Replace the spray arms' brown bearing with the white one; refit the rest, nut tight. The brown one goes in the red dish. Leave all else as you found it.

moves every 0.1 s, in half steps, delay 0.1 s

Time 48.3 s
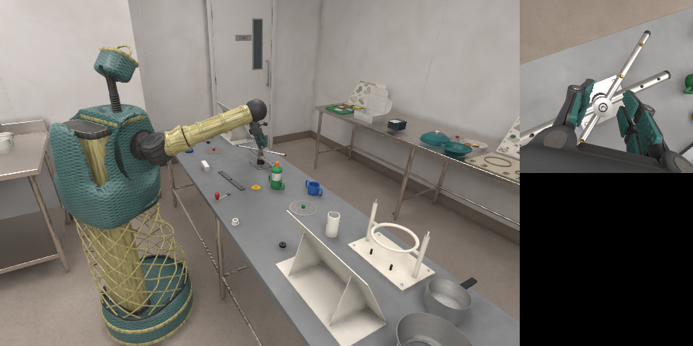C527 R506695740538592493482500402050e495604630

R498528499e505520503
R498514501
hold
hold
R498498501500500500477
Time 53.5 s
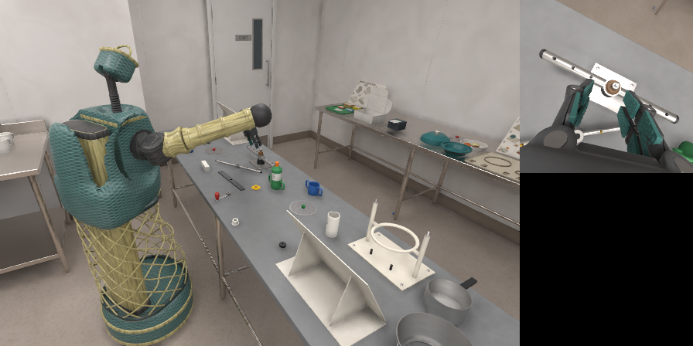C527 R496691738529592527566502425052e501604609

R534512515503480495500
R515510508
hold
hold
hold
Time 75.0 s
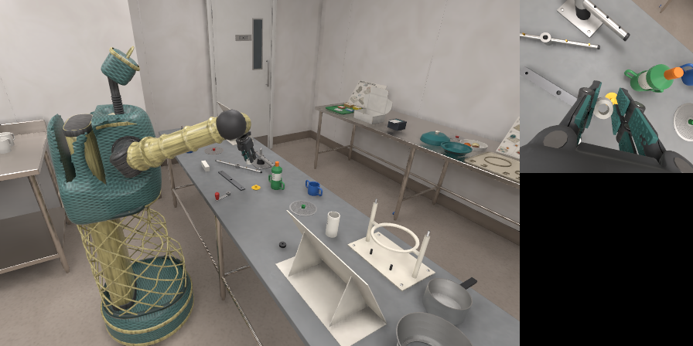C527 R488682662524592531578500438029e474589531

R521492608
R522492606
R520496605
R522496606
R523498608
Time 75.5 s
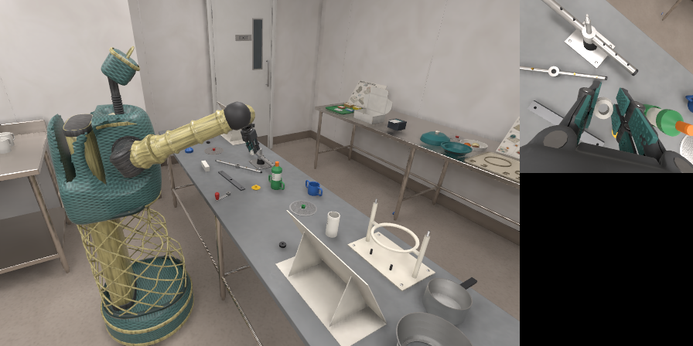C527 R492680692524592531578500438029e477590559

R523502608
R522504606
R522508604
R522512600
R520518592
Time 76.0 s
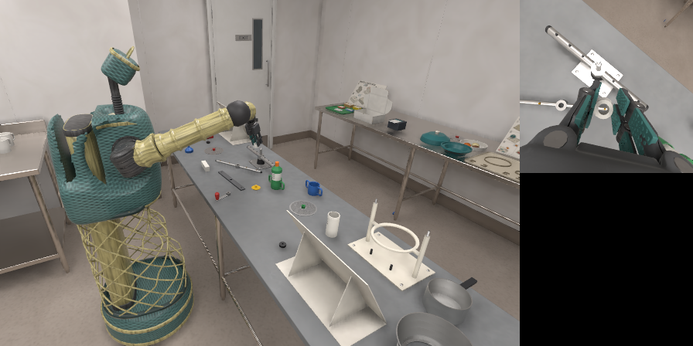C527 R497681721524592531578500438029e475596588

R517522566
R511524538
R508514514
R504506501
hold
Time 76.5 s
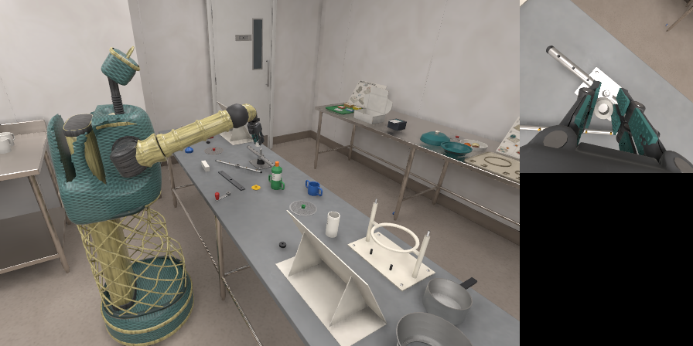C527 R500686737525592531578500438029e473603604

hold
hold
hold
R503500497
R505500494
hold
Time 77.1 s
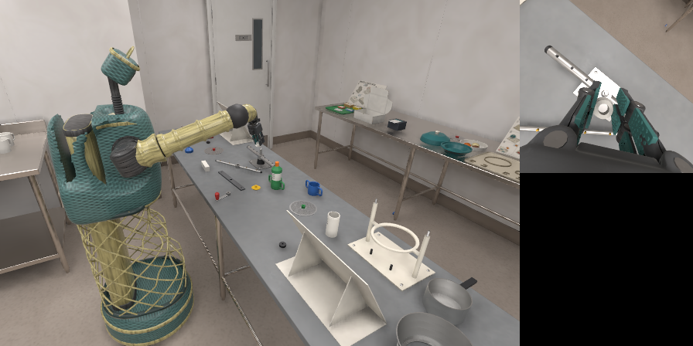C527 R500686737525592531578500438029e473604603

hold
hold
R512506519
R525514536
R520528532
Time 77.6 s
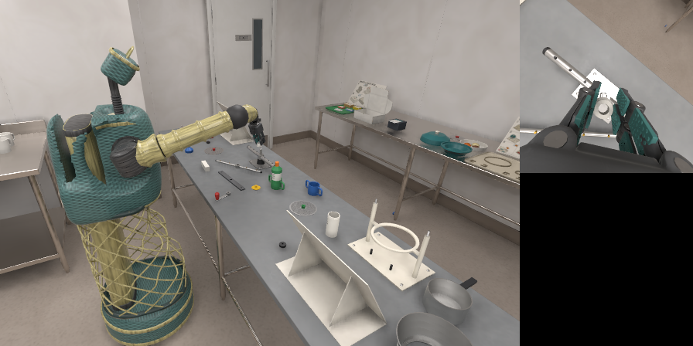C527 R503687739525592531578500438029e473605604

R509536516
R503538503
R500538500
R498542501
R497542503
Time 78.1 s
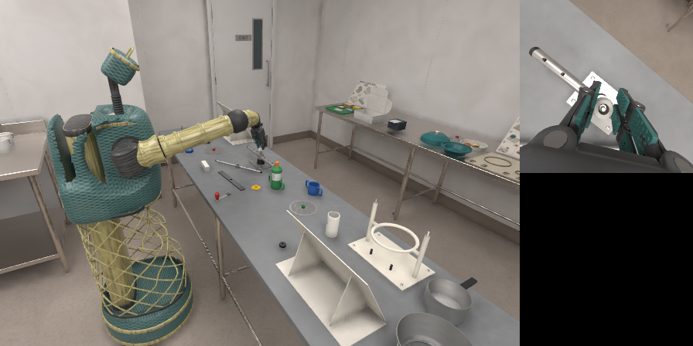C527 R505697742525592531578500438029e472612610

R498536501
R498530501
R501518502
R501506502
hold
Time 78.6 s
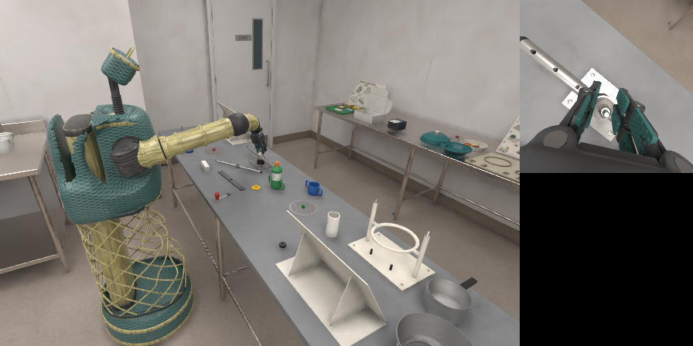C527 R505705742525592531578500438029e473616611

hold
R498502501500500500517
hold
hold
R502498499
R501484498
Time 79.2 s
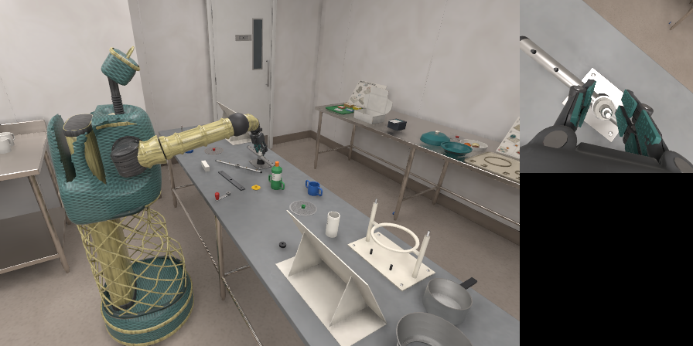C527 R504705743525592531578500438046e473616611

R501462498
R500444500
R498434501
R488442495500506500500
R471458487499516502500
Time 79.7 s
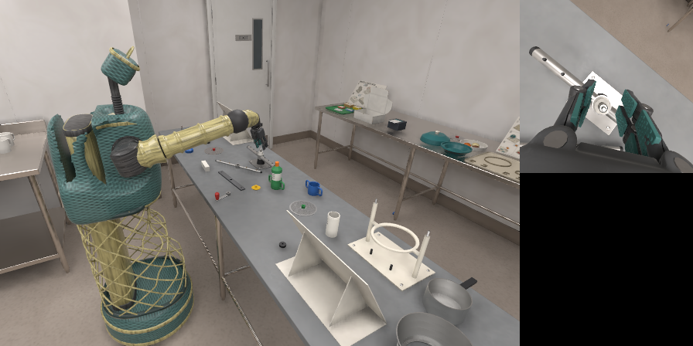C527 R505694742525592531578500438046e472611609

R448480479497530505504
R425502470495546506500
R410520463495560504507
R410530463494566502500
R415540464496568501500
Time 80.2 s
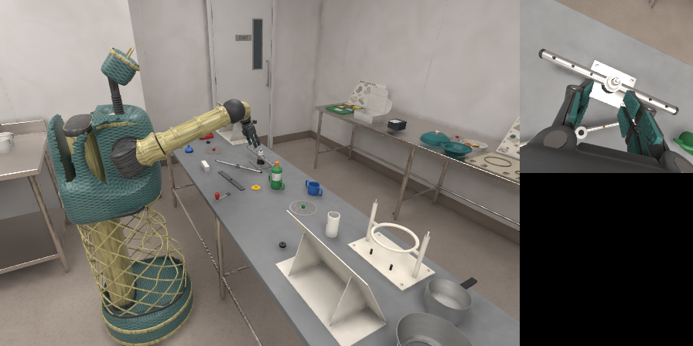C527 R489691736531593520553501415053e468598611

R422550466498566499500
R429560469498564494503
R436572475500560492500
R453572482500548492500
R476558490498532494500
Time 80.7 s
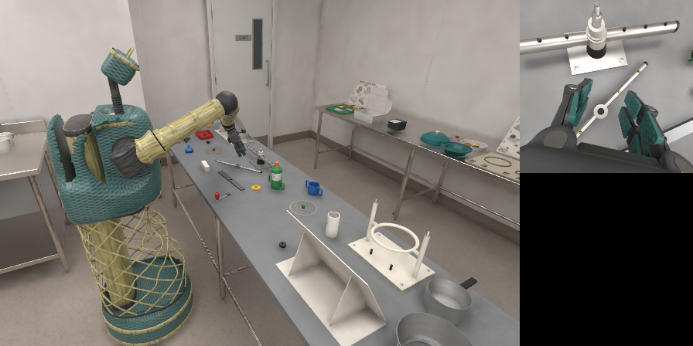C527 R469705727540592498495500400056e458593624

R491536496499518498500
R496514499
hold
hold
hold
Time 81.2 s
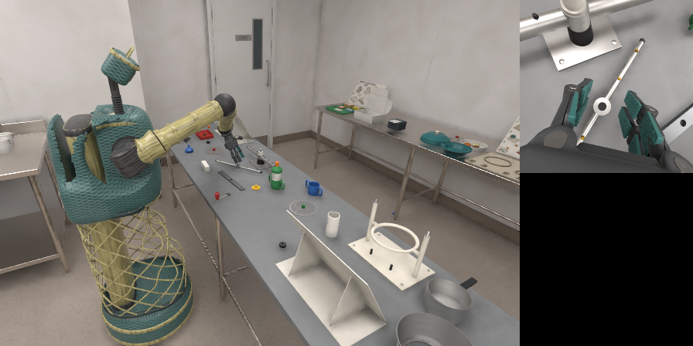C527 R466714726542590491479500402056e456597630

R502524499500500500494
R501546498
R502552499
R501542502
R498524499
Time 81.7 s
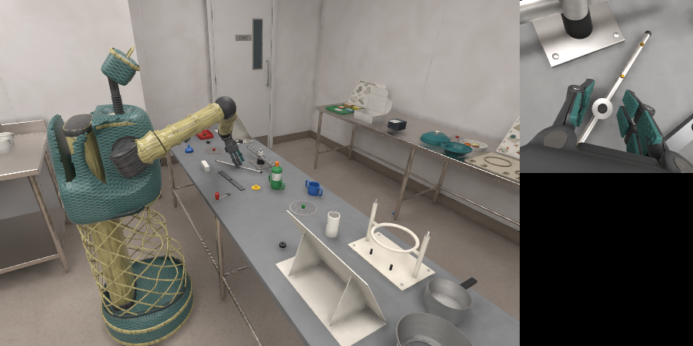C527 R466721725542590491480500402050e456602632

hold
R500498500
R501498502500500500477
hold
hold
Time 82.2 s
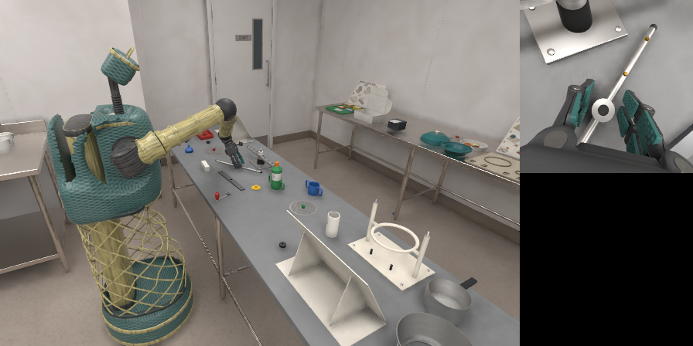C527 R466725725542590491479500402045e456604633

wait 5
R498500501
hold
hold
hold
R498476501
R500450500
R507424502
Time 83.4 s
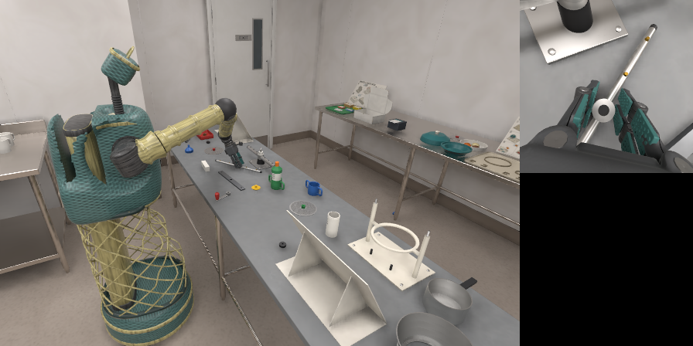C527 R466723726542590491480500402035e456603632

R516414506500500500500
R537410514500498500500
R556416519
R570424526500498500500
R579436527
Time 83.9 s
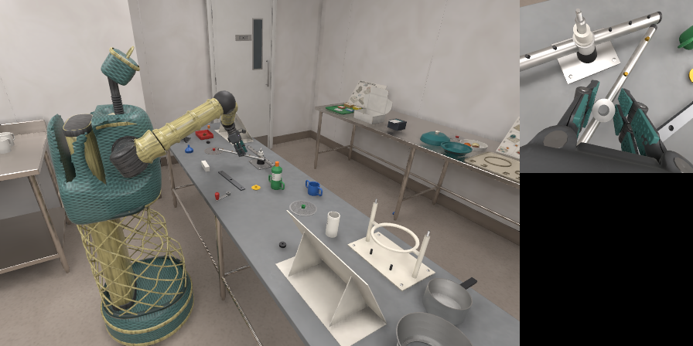C527 R473701728542591492481500402035e456593627

R586446531499498498500
R590458532
R591470534501498498500
R584482532
R563498524501498498500
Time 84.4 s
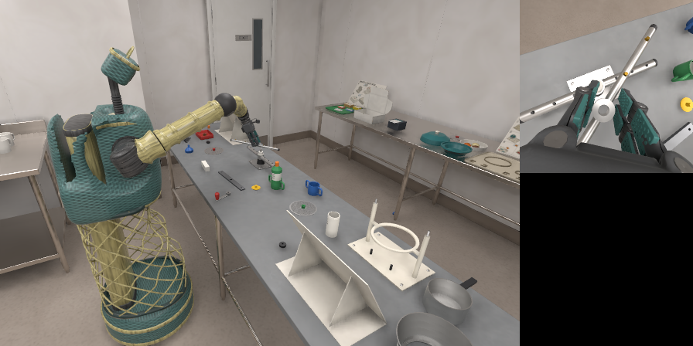C527 R497688737541591492482499402035e457597629

R540510516
R519508507
hold
hold
hold
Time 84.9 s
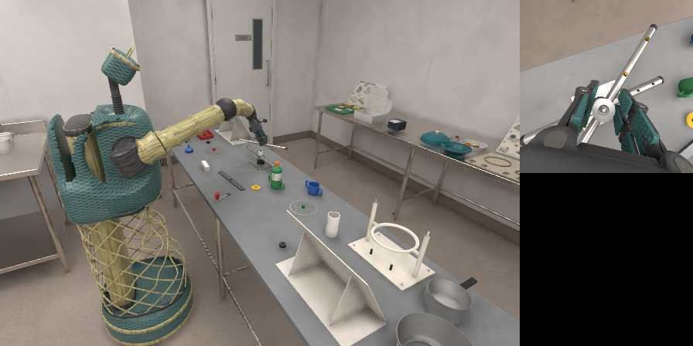C527 R507688741542590493483500402035e456603632

R495516497
R492532494
R493538496
R498536499
R498536499
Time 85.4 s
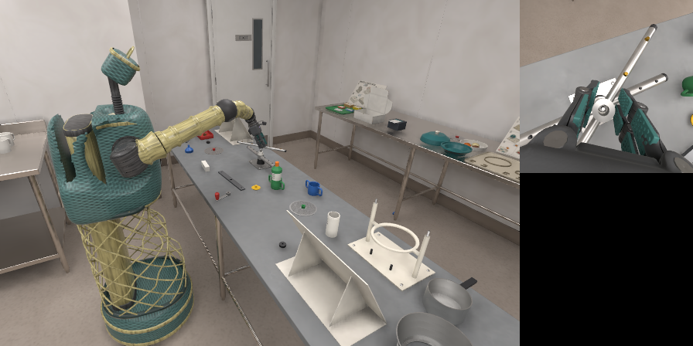C527 R506694740543590493483500402035e457605632

R499532498
R500518500
hold
hold
R498502501500498500513
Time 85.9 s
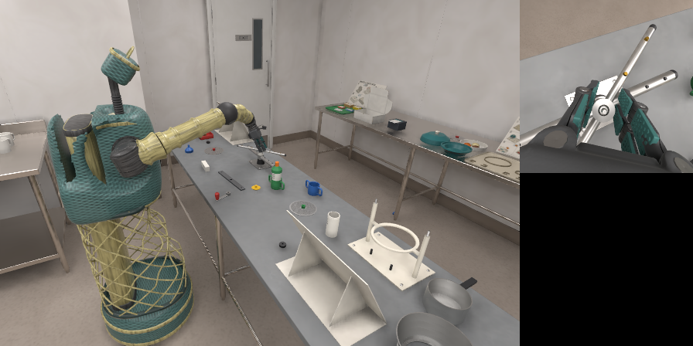C527 R506700740543590493483500402035e458609633

hold
hold
hold
R500486500
R500464500
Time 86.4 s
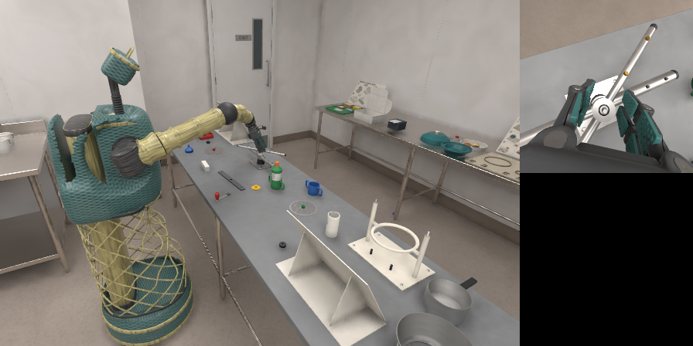C527 R505701740543590493483500401048e458609633

R499440496500500500504
R496424493501496498500
R489416484502492493508
R480408473504488491500
R470408461504486491507
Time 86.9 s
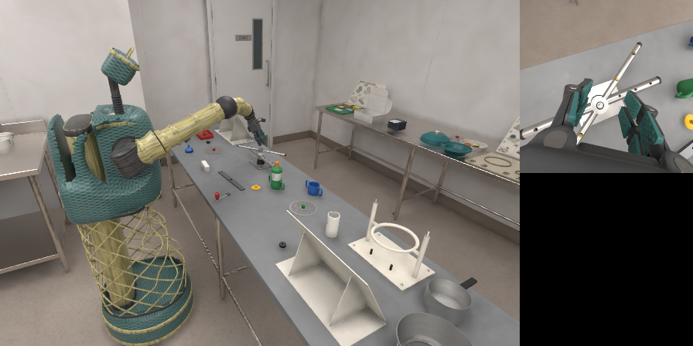C527 R505685738545589495487502401060e457598628

R463414452505484488500
R458420448504482486506
R456424442502482487500
R455428438502484487507
R455432436502484485500
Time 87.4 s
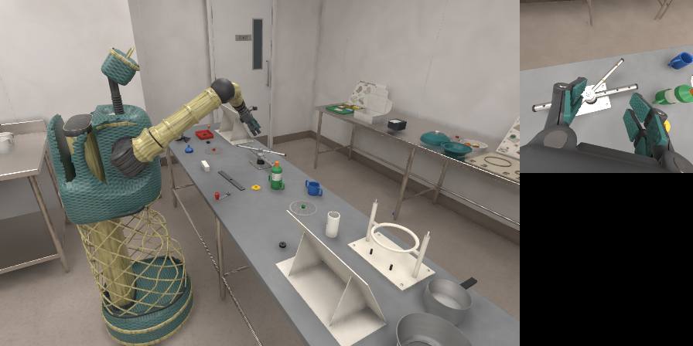C527 R495661725556583507503507400073e456573608

R452436435501482483507
R450438433501482483500
R449440431501482483507
R449440429501484483500
R449442429501486483506
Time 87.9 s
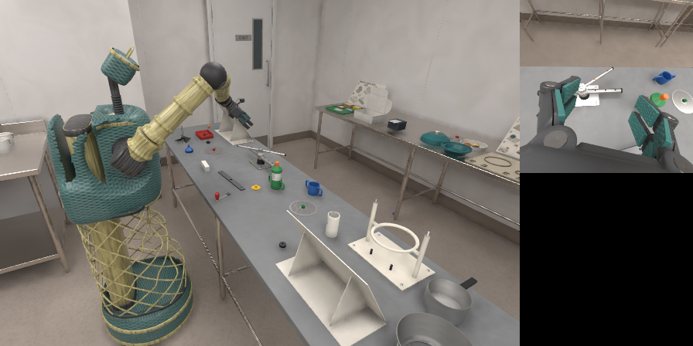C527 R481644707566572520521508403094e450553586

R447446430499486482500
R447446430499486482500
R446446428499488484500
R448450428500490485500
R450454433498492486500
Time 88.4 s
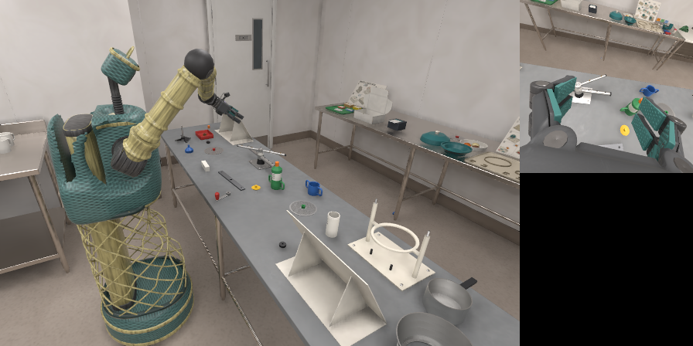C527 R467628688574560531536504407100e439539564

R457462446499494490500
R470472461498496492500
R485484475
R495494491
hold
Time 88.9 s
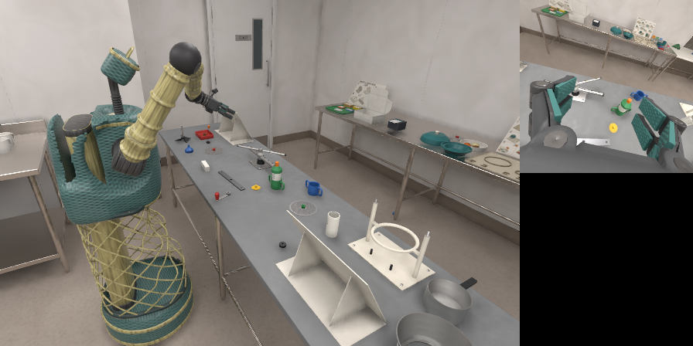C527 R457619674577553535541500409100e431533549

hold
hold
R498500501 B500500498
R499500502 B500500493
B500500486
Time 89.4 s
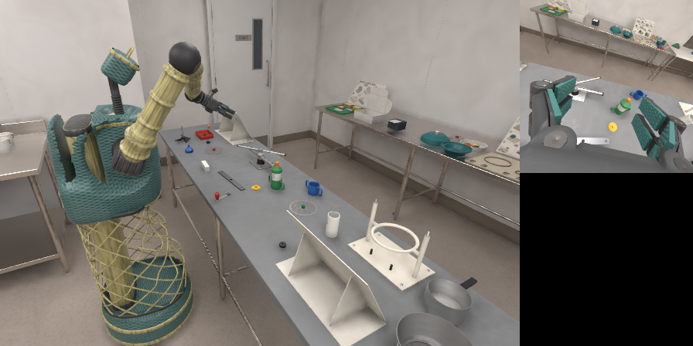C527 R457619674577553534541500409100e431533549

B500500479
B500500473
R499500498 B500500466
R499500498 B500500459
B500500453
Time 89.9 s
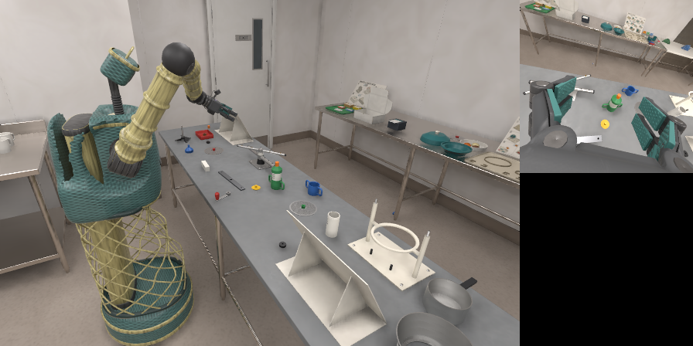C527 R463619662580553527533500405100e426533540

R499498498 B500500447
B500500442
B500500437
R500500500 B500500432
B500500428
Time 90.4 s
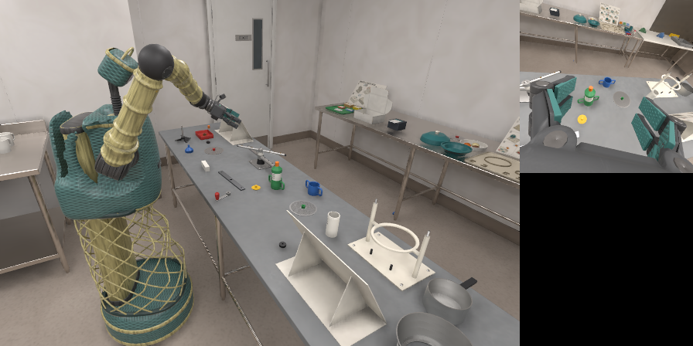C527 R472619631584553510513500401100e411533519

R499500498 B500500425
B500500422
B500500420
B500500418
B500500417
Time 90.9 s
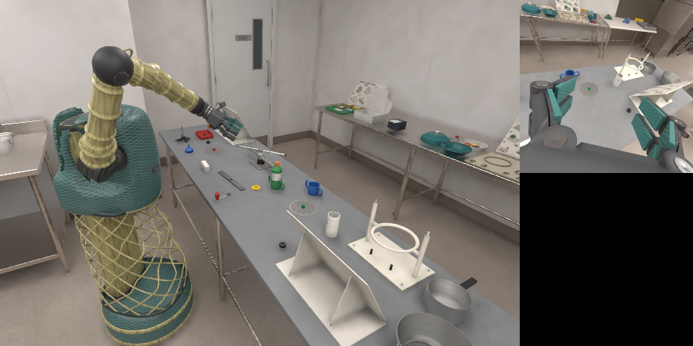C527 R474619586583553486484500401100e384533496

B500500416
B500500415
B500500417
B500500418
B500500420
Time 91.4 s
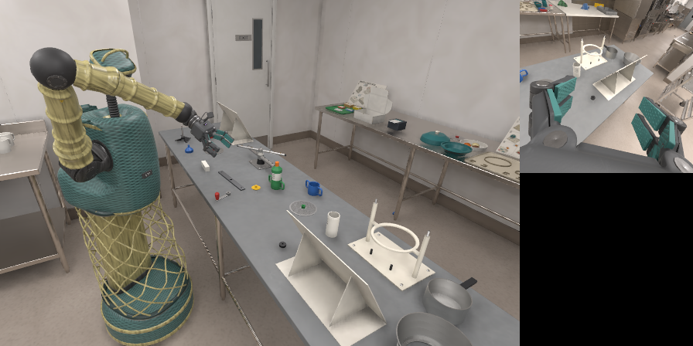C527 R462619539575553461454500411100e347533482

B500500423
B500500426
B500500429
B500500433
B500500438
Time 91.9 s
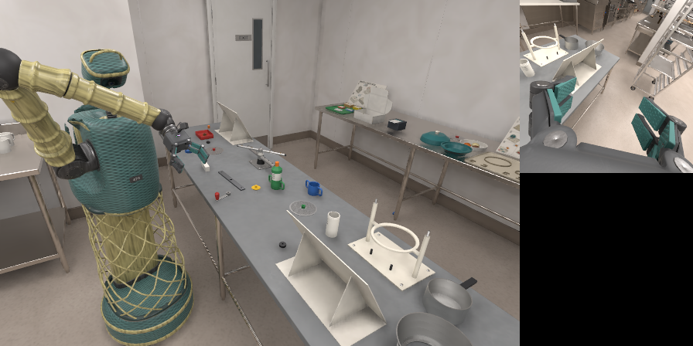C527 R438619501560553441430500428100e312533479

B500500443
B500500448
R503500503 B500500454
B500500461
B500500467
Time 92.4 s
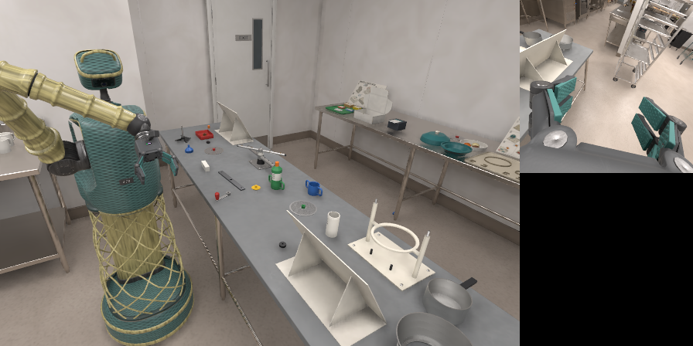C527 R414619479547553430417500445100e287533484

B500500474
B500500480
B500500488
R502500501 B500500495
hold
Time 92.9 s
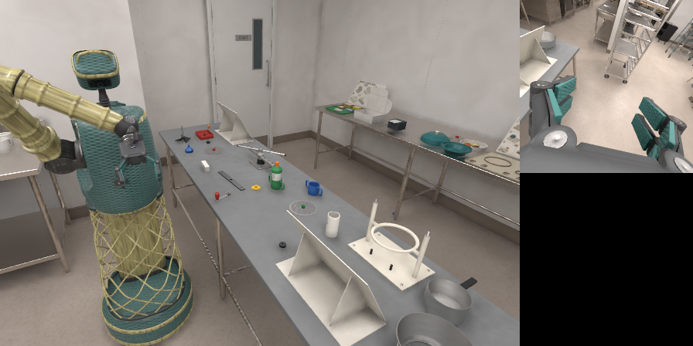C527 R403619471540553426412500452100e276533488

R502500501
hold
hold
R518498513500498500500
R537496529500496500500
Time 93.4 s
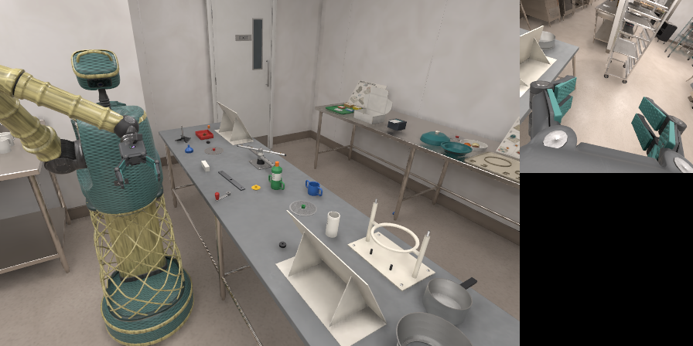C527 R403619472540553425412500453100e276533488

R558494544500494500500
R569492553500492500500
R575492558500490500500
R577492559500488500500
R577492559502488499500
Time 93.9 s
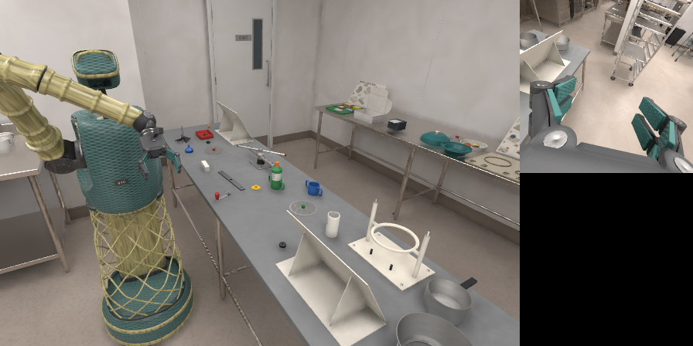C527 R420617485545553428416500447100e291531492

R577492559502486499500
R580492560499486498500
R577492559499488498500
R572492556499490498500
R564492550500490500500
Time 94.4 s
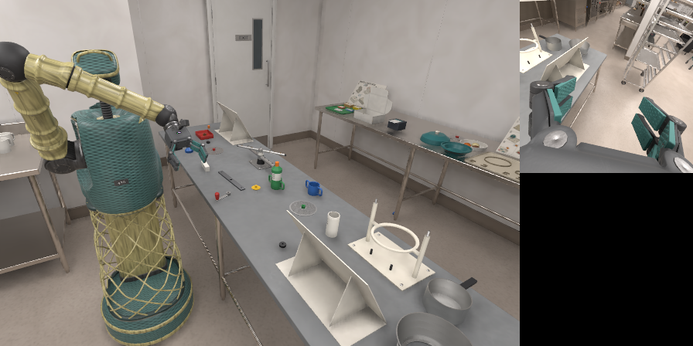C527 R441615501553554434422500438100e309531498

R548494538
R532496524499496498500
R516498512
R506498505
hold
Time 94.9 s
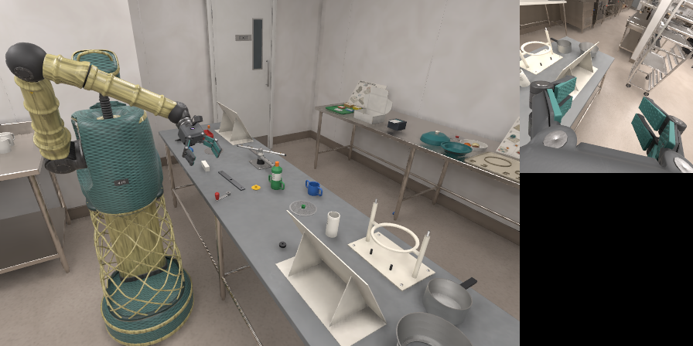C527 R451614509555553436424500435100e319532503

hold
hold
B502500499
B506500499
B511500500
B516500500
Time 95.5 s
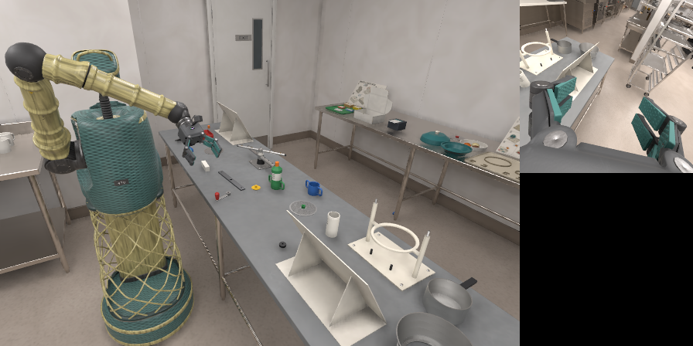C527 R451614508556553436424500435100e320532502

R501502498 B520500500
B524500500
B529500499
B534500499
B538500499
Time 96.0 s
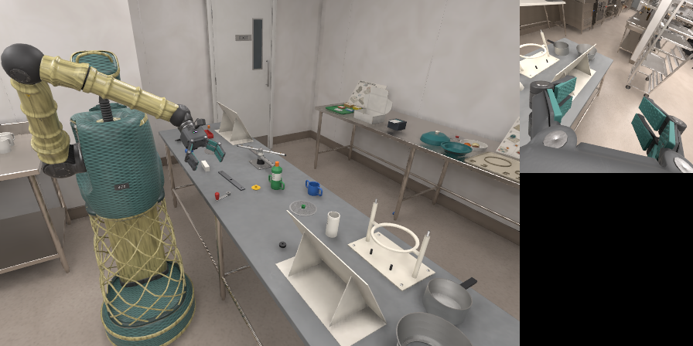C527 R456614497555553436424500435100e325532491

B541500499
B545500500
B549500500
B553500499
B556500499
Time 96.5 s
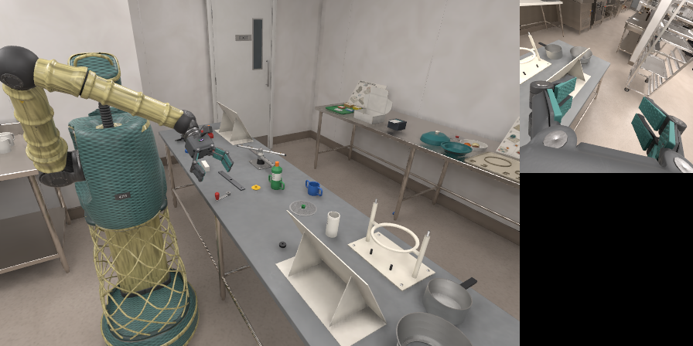C527 R466614476555553436424500435100e334532470

B559500499
B562500499
B564500499
B566500499
B569500499
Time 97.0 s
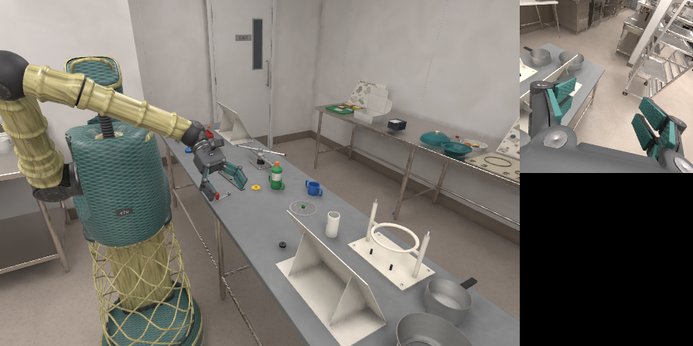C527 R479614445555553436424500435100e347532440

B570500499
B572500499
B573500499
B573500499
B575500498
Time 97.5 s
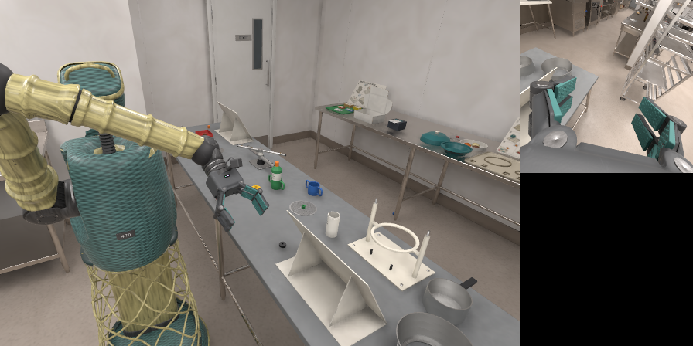C527 R495614410555553435424500435100e363532405

B575500498
B575500499
B575500499
B575500499
B574500499
